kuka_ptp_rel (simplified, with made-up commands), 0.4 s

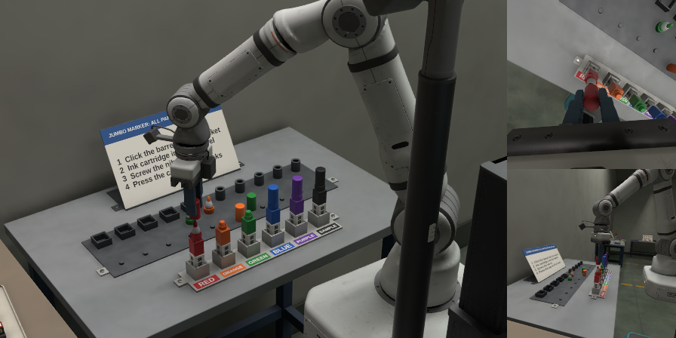R joints -41 17 114 0 50 0, 408 299 173, 0 0 -100, 65 -76 0, 22. Torso joints 490. Base. Camera -820 907 1036, 74 -45 -49, -52 -85 -1

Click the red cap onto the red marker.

PTP_REL {A1 -0.06, A2 0.39, A3 0.17, A4 -0.05, A5 -0.48, A6 -0.04}
GRIP(0.0)
